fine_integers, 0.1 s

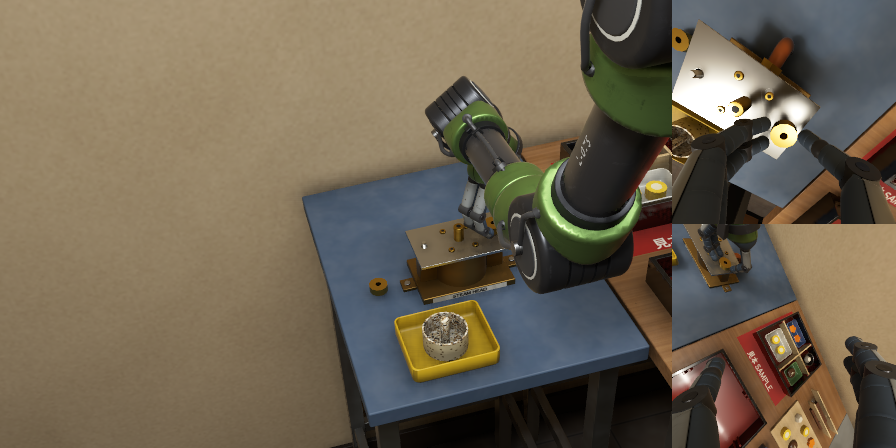R 583 69 311, 58 33 -75, 81 -11 58, 126, tips 0 -75 146, 12 74 147, -12 74 147. L 595 327 99, -3 1 -100, 73 -68 -3, 30, tips 0 24 145, 12 -23 147, -12 -23 146. Base. Camera -458 370 965, 76 15 -63, 10 -99 -11
58312,6903,31100,19567,19609,10124,12610,0,-7484,14559,1151,7365,14673,-1151,7365,14673,59475,32709,9888,-28581,-12469,270,2996,0,2427,14526,1152,-2254,14661,-1152,-2304,14643,0,0,0

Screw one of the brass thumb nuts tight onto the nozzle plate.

58322,6892,31092,19568,19607,10121,12610,0,-7483,14560,1151,7361,14675,-1151,7361,14675,59478,32647,9615,-23927,-20047,255,2356,0,2293,14527,1152,-1763,14661,-1151,-1810,14642,-1,6,1
